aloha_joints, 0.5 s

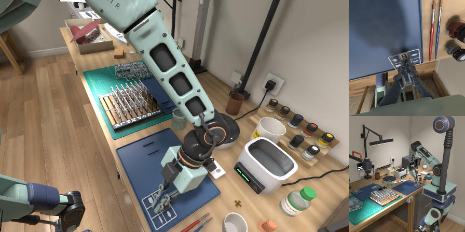R joints 4 58 -23 92 11 58 -30, 408 -186 823, -45 -2 -89, 2 -100 1, 3. Torso joints 399. Base. Camera 322 -351 1338, 42 60 -68, 85 -52 6
[0.064, 1.018, -0.397, 1.598, 0.192, 1.016, -0.515, 0.02, 0.399, 0.000, 0.000, 0.000]

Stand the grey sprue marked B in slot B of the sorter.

[-0.028, 0.814, -0.384, 1.844, 0.220, 0.845, -0.478, 0.00, 0.399, 0.000, 0.000, 0.000]
